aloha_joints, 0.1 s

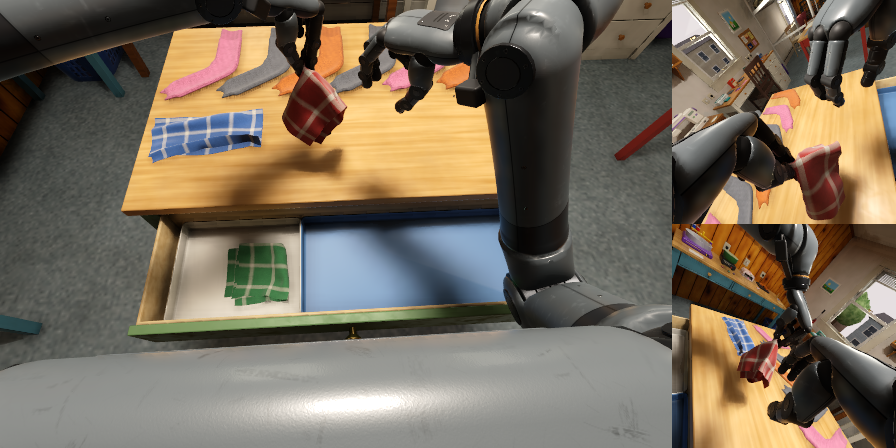R joints 20 19 -10 141 39 -98 3, 485 -100 345, 21 15 -97, 70 67 26, 42, tips 17 18 124, 26 76 125, 6 76 125, -13 40 66. L joints 75 61 -65 114 80 -54 25, 574 19 328, -1 -6 -100, -66 75 -4, 0, tips 16 -36 124, 24 -49 125, 6 -48 124, -14 -43 56. Torso joints 589. Base. Head -3 63. Camera 113 -4 659, 45 -3 -89, -6 -100 0
[1.314, 1.064, -1.135, 1.998, 1.388, -0.947, 0.432, 0.00, 0.016, -0.036, 0.124, 0.024, -0.049, 0.125, 0.006, -0.048, 0.124, -0.014, -0.043, 0.056, 0.350, 0.335, -0.166, 2.461, 0.684, -1.704, 0.049, 0.44, 0.017, 0.018, 0.124, 0.026, 0.076, 0.125, 0.006, 0.076, 0.125, -0.013, 0.040, 0.066, 0.589, 0.000, 0.000, 0.000, -0.059, 1.098]

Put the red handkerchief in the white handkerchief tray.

[1.327, 1.066, -1.171, 2.032, 1.274, -0.960, 0.639, 0.00, 0.020, -0.060, 0.114, 0.023, -0.036, 0.119, 0.006, -0.038, 0.118, -0.013, -0.043, 0.056, 0.342, 0.294, -0.091, 2.426, 0.719, -1.724, 0.125, 0.44, 0.017, 0.018, 0.124, 0.026, 0.076, 0.125, 0.006, 0.076, 0.124, -0.013, 0.040, 0.066, 0.590, 0.000, 0.000, 0.000, -0.059, 1.098]
